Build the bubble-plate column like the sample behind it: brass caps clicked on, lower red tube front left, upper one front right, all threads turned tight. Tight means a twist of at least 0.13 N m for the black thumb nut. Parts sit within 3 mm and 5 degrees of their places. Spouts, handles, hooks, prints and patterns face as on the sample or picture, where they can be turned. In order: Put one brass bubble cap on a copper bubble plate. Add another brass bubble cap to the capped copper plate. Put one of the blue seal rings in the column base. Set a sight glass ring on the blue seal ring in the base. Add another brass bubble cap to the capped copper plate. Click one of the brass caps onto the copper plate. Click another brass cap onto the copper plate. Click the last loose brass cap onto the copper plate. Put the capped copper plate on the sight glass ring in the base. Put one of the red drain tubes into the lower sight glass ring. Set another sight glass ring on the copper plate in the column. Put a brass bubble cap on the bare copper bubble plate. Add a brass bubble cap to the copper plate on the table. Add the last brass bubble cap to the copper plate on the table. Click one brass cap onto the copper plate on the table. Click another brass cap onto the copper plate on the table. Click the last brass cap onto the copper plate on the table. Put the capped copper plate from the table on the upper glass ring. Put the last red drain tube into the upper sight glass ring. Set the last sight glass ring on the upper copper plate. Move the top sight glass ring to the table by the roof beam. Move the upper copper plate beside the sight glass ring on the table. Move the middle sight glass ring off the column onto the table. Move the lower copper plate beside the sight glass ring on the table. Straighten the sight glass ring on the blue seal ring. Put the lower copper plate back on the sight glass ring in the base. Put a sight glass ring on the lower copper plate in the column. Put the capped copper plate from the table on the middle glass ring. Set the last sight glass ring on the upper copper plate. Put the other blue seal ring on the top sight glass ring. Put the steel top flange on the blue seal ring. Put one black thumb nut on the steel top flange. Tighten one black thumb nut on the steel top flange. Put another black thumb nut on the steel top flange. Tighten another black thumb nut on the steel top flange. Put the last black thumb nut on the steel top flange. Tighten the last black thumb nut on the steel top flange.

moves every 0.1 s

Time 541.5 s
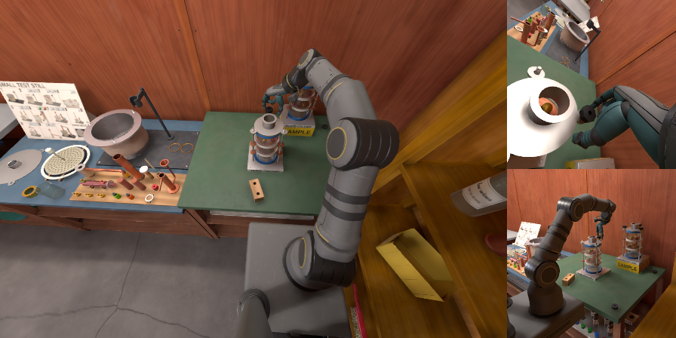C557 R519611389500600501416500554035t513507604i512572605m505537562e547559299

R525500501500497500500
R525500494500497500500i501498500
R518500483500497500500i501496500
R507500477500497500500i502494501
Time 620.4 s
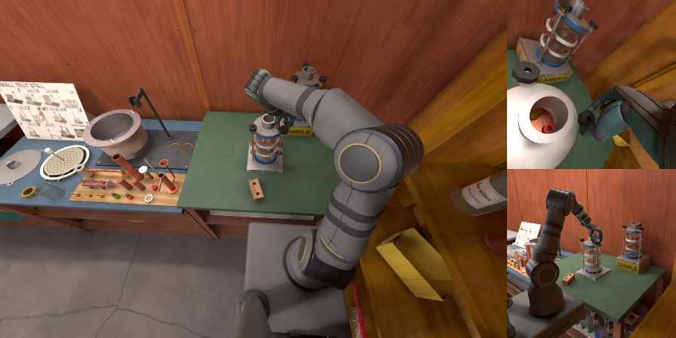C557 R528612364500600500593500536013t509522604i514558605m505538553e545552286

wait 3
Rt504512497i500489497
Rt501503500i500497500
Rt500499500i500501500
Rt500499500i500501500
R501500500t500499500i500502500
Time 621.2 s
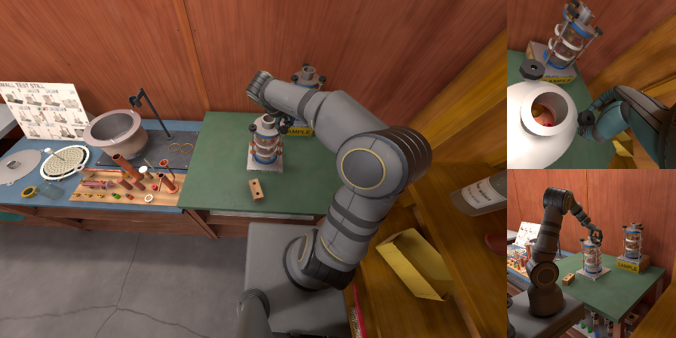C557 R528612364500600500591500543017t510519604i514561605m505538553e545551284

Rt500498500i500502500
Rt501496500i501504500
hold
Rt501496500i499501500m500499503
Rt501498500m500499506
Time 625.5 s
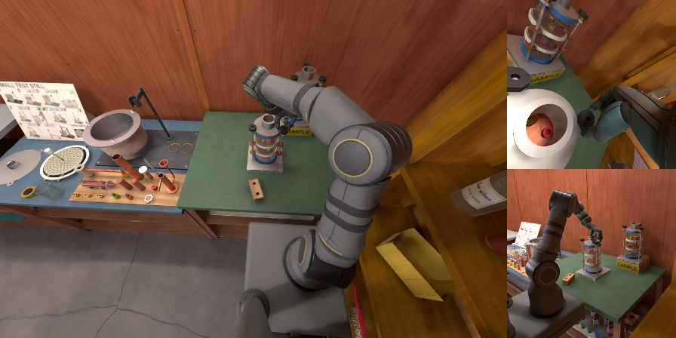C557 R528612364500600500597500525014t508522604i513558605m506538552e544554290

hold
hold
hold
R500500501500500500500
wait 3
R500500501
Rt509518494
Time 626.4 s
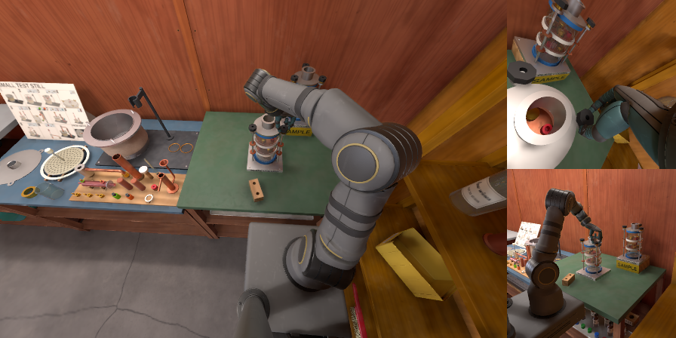C557 R528612364500600500595500531014t510522604i513558605m506538552e544552287

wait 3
Rt505510498i501490498
Rt500501500i500499500
Rt500499500i500501500
Rt500499500i500501500
Rt501498500i500501500
Rt501497500i500502500
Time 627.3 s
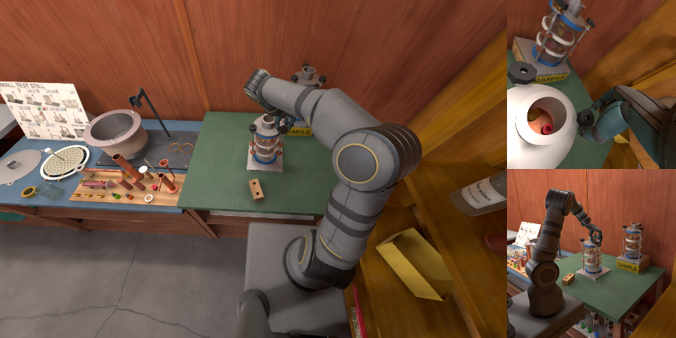C557 R528612364500600500595500531017t510520604i512560606m506538552e544552287

Rt502494500i501505500m500499503
R501500500t502495500m500498506
Ri500502500m500498506
Rm500499506
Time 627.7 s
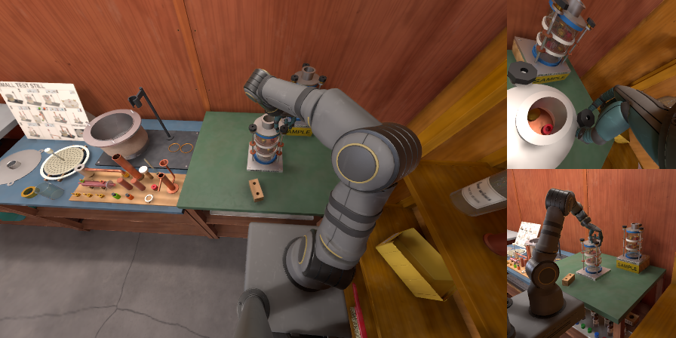C557 R528612364500600500595500531024t512514604i513565606m506536557e544552287

R501496501m500500504
R500490502m500501503
R499485502
R499485502
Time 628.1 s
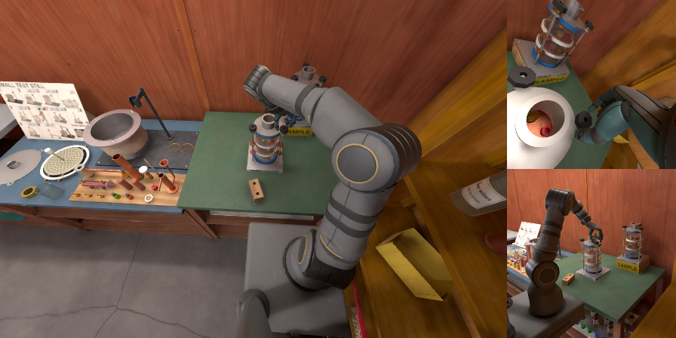C557 R528610365500600500595500531024t512514604i512564606m506537562e544552287

R499488501
hold
hold
hold
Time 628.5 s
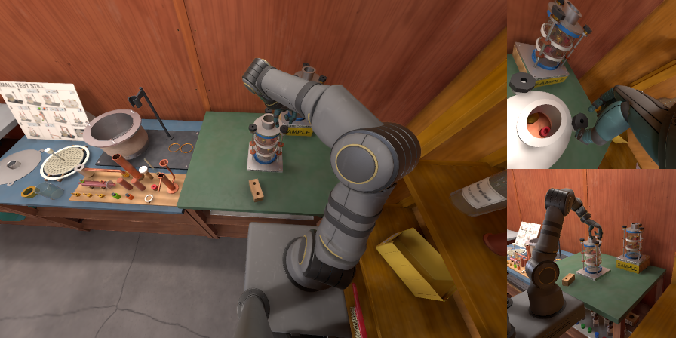C557 R527607365500600500595500531024t512514604i512564606m506537562e544552287

R502501501500493500500
R502502500500486500500
R502502500500480500500
R501502499500478500500
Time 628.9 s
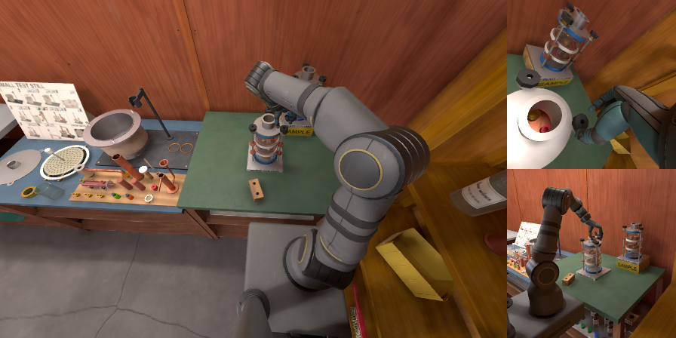C557 R528607365500600500590500543024t512514604i512564606m506537562e544551283

R501502500500477501500
R501503500500477501500
R502505500500479500500
R502507500500482500500
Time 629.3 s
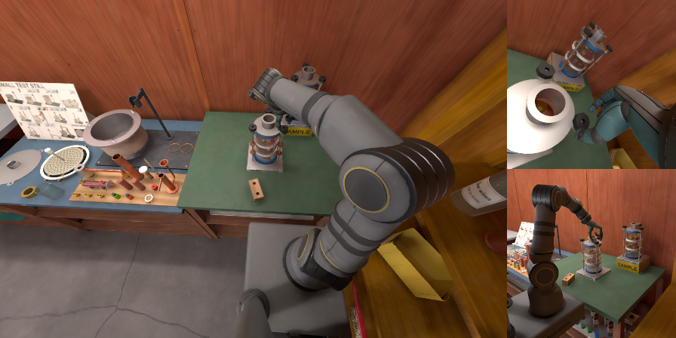C557 R528608365500600500575500566024t512514604i512564606m506537562e542548275

R501510500500488500500
R501511500
hold
hold
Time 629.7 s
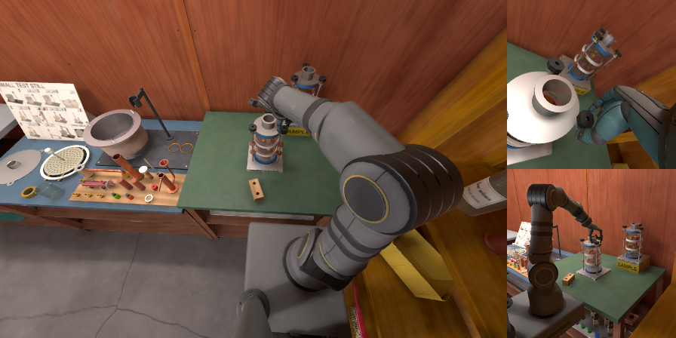C557 R528612365500600500567500574024t512514604i512564606m506537562e541547272

R501501500
hold
hold
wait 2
Rt500505501i500494500
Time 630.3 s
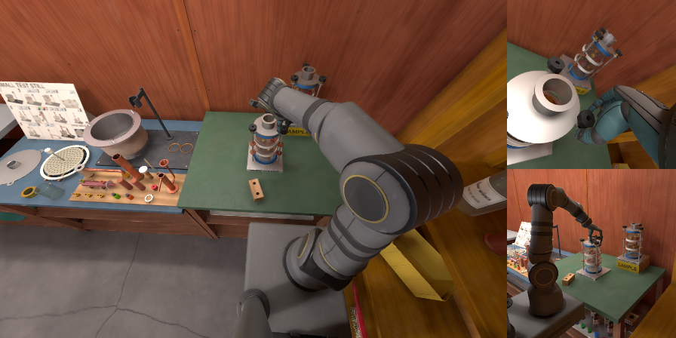C557 R528612364500600500567500574024t512514604i512564606m506537562e541547272

hold
Ri500494500
Rt500505500i500494500
Rt500506500i500499500
Rt500506500
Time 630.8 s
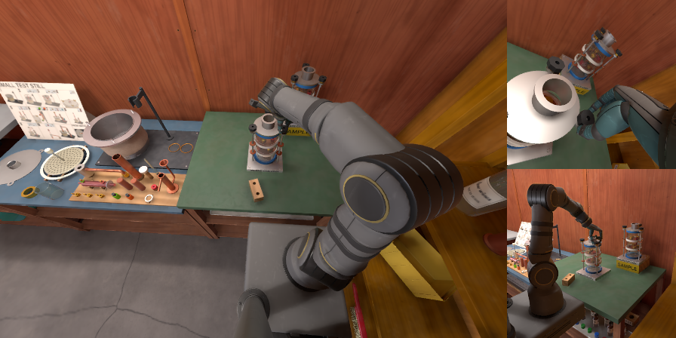C557 R528612364500600500567500574015t512520605i512559606m506537562e541547272

Rt501508498i502490498
Rt502514496i503482495m500500497
Rt502520493i504476492
hold
Rt502521493m500500497
hold
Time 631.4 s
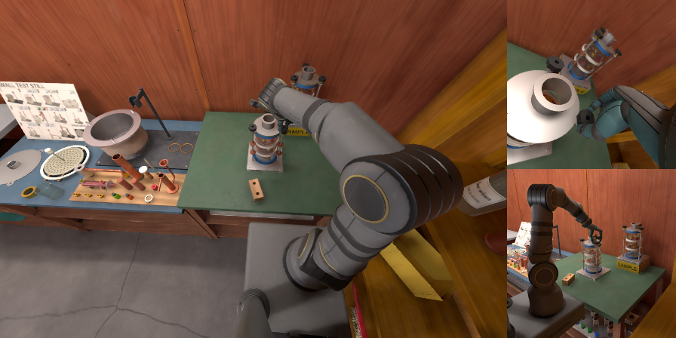C557 R528612364500600500568500574013t513521605i515557606m506537558e541547272

Rm500500497
hold
Rm500500498
hold
Rm500500498
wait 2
R500499501500506500500m500501499
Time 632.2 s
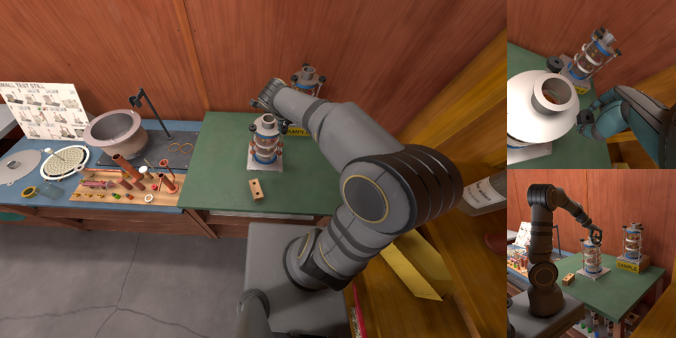C557 R528612364500600500568500574013t514522605i515557606m506537554e541547272

R500499501500513500500
R499500502500518500500
R500500501500520500500
R500499501500520500500t505521494
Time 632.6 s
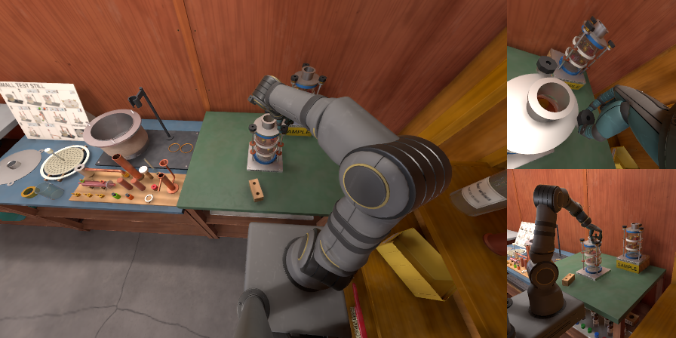C557 R528612364500600500580500560013t510522604i516557606m506538553e543549278

R500499501500520500500
R500499501500520500500
R500500500500519500500t510521493i500478492
R501500500500516500500
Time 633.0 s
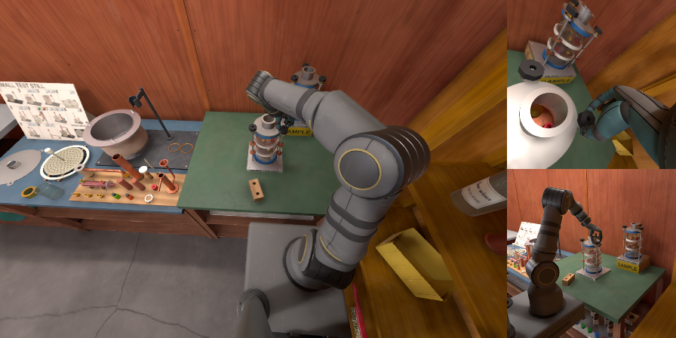C557 R528612365500600500592500539012t507522604i517556606m506538553e544551285

R501500500500511500500t513521493
R501500500500498500500
Rt516521493
hold
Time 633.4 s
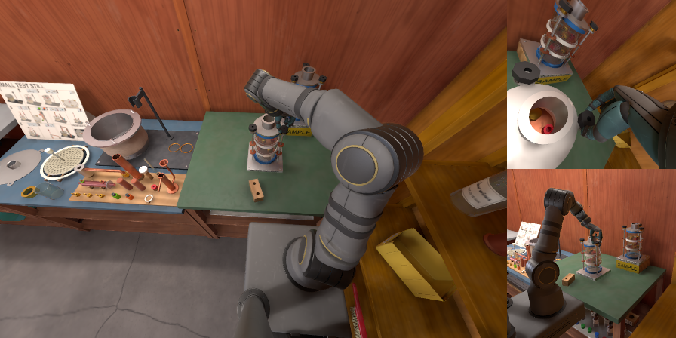C557 R528612365500600501593499536012t507522604i517556606m506538553e544552285

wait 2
Rt512517496i499482494
Rt504506499i499494498
Rt500499500i500501500
Ri501501500
Rt501498500i501502500
Rt501498500i501502500
